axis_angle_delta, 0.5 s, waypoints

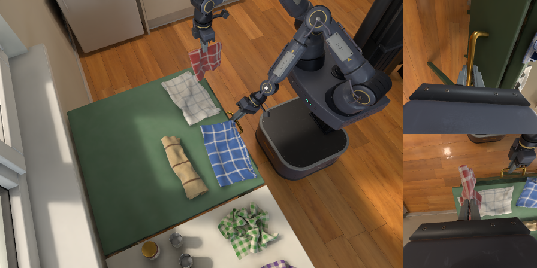R 571 -242 988, 0 0 -100, 0 100 0, 4. L 526 -19 716, 71 0 -71, 71 0 71, 12. Base. Camera 920 570 1867, -17 -45 -88, -91 41 -3

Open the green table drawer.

right position: 0.0 0.0 0.0; gripper: 0.6
left position: -14.8 0.1 0.1; rotation: 0.08 0.99 -0.10 6.3; gripper: 0.0
base: 0.0 0.0 0.0
